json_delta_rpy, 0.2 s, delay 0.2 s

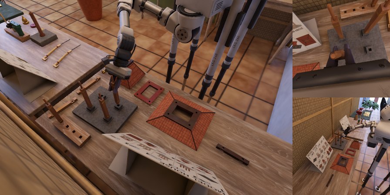R 714 -37 186, 57 14 -81, 25 -97 0, 17. Base. Camera 953 447 776, -43 -45 -78, -73 68 0

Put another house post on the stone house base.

{"arm": {"position": {"x": -0.1, "y": 0.2, "z": -2.2}, "grip": 0.00}}
